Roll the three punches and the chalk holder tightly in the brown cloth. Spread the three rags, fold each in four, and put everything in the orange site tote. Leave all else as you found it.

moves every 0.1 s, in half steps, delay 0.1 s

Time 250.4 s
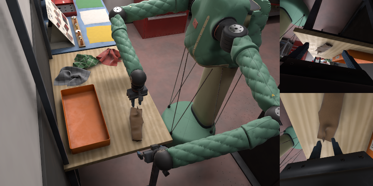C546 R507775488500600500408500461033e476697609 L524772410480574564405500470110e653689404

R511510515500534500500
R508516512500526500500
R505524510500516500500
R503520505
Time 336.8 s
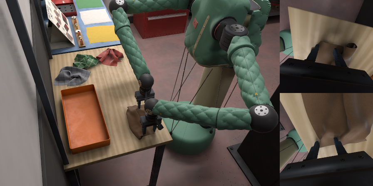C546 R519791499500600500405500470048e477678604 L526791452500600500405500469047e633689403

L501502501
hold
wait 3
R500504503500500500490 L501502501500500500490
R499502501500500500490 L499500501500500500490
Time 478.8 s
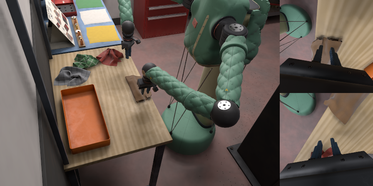C546 R492767591504599487462489408028e484670717 L520777515495599516405500470024e599693410

hold
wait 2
L499498504500500500537
L493498510499500499500
L486498522496500499500
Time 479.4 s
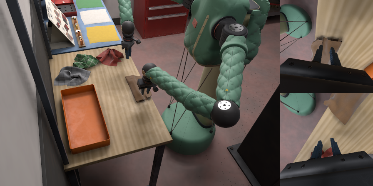C546 R492767591504599487462489408028e484670717 L520777515495599516405500470024e599693410

L478498534491500498500
L473500543490500496500
L469500547490500496500
L469500547489500498500e410498543
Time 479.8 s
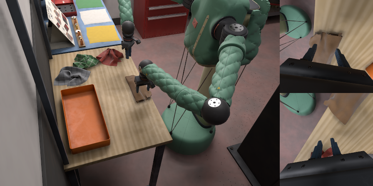C546 R492767591504599487462489408028e484670717 L516777521497599511405500470061e587694414

L470500546489498498500
L473502545490500496500
L474506547491500498500
L476512545493500499500
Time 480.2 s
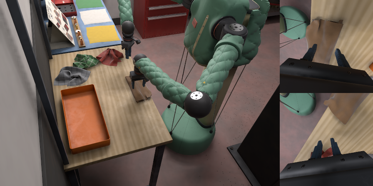C546 R492767591504599487462489408028e484670717 L509778530499600503405500469061e571693422

L481520542
L486526533
L493528526
L496522513e482512514
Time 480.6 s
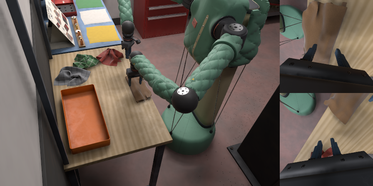C546 R492767591504599487462489408028e484670717 L504782539500600500405500469061e560697430

L499514504
L501504499
L503500500
hold
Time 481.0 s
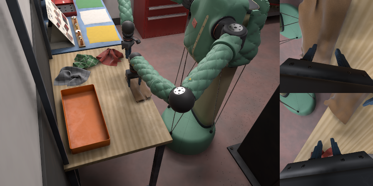C546 R492767591504599487462489408028e484670717 L503786541500600500405500469061e557698432

hold
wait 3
L503496497
hold
hold
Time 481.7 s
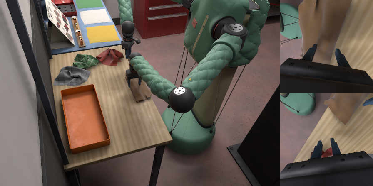C546 R492767591504599487462489408028e484670717 L504786541500600500405500469061e557698432

L503498500
hold
L503500500
L503506500
L503508500
L503510500
L503510500
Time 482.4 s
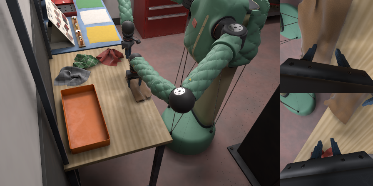C546 R492767591504599487462489408028e484670717 L504787541500600500405500469061e558699432

L503510500
L503508500
L503510500
L503508500
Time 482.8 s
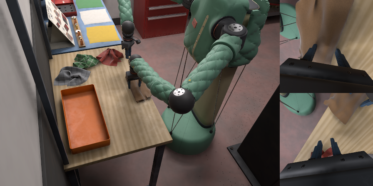C546 R492767591504599487462489408028e484670717 L504790541500600500405500469061e558700432

hold
hold
hold
L500498500500500500460
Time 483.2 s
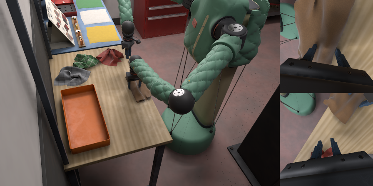C546 R492767591504599487462489408028e484670717 L504791541500600500405500469061e557701432

L500498500500500500460
L503498500500500500460
L503498500500500500490
L503498500500500500490
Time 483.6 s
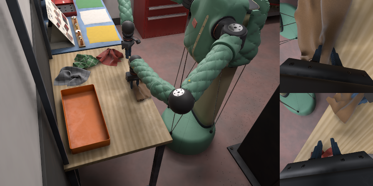C546 R492767591504599487462489408028e484670717 L504791541500600500405500469027e557701432

L503500500500500500490
L503498500500500500466
hold
hold
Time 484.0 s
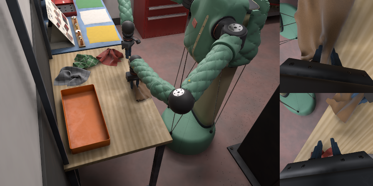C546 R492767591504599487462489408028e484670717 L504791541500600500405500469027e557701432

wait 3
L501492499
L501486499
L501480499
L501478499
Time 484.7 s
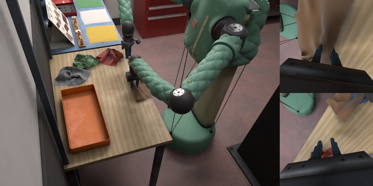C546 R492767591504599487462489408028e484670717 L504790541500600500405500469027e557701432

R503496500 L500476500
L500474500500502500500
L501474499
L501476499
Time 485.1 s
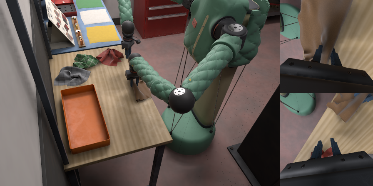C546 R492766591504599487462489408028e484670717 L503786541500600500405500470027e558699432

L501478499
L501478499
hold
L503492500
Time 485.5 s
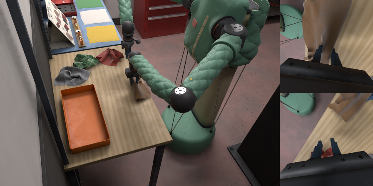C546 R492767591504599487462489408028e484670717 L503782540500600500405500470027e558697431

hold
hold
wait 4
L501490499
L501484496e499494501
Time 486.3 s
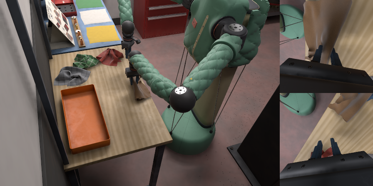C546 R492767591504599487462489408028e484670717 L503782540500600500405500470027e558697431

L498474490e500486500
L496466486e504482496
L495460485e507482493
L495454485e508476491
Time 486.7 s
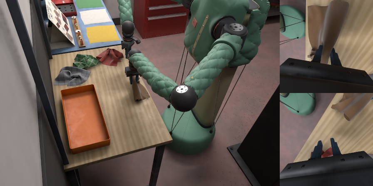C546 R492767591504599487462489408028e484670717 L502778539500600500405500470016e559694430

L493452483499500501500
L495452482
L496456480
L496460478500498500500
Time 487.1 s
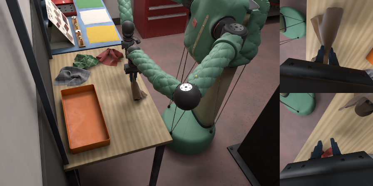C546 R492767591504599487462489408028e484670717 L501769535500600500405500470015e561688428

L496470472500498497500
L492478464501500496500
L495484458503500494500
L496488456503500494500
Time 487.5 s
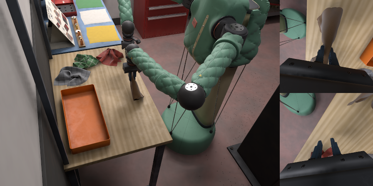C546 R492767591504599487462489408028e484670717 L499764530502600500405502470015e566686425

L495490455501500493500
L495490455501500493500e515494489
L496490456503500494500
L496488456501500496500
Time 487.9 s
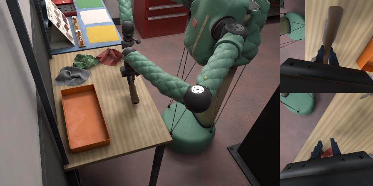C546 R492766591504599487462489408028e484670717 L498763520507600502405507470015e571685421

L495486455500500494500
L495490458501500493500
L493492456501500493500
L495490455503500494500
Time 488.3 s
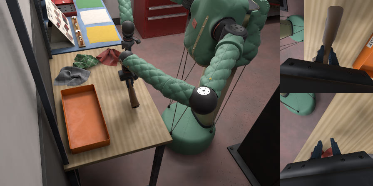C546 R492766591504599487462489408028e484670717 L496761511511599503405511470015e576684419

L496488456503500494500e508496497
L496488456501500493500
L495488458501500493500
L495492458501500493500
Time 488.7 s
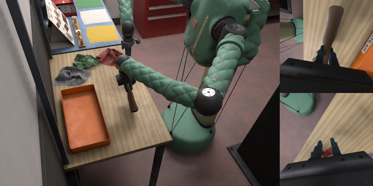C546 R492766591504599487462489408028e484669717 L495760502516599505406517470015e580683417

L495490458501500493500
L495492455501500493500
L496494456502500491500
L498496458502500491500
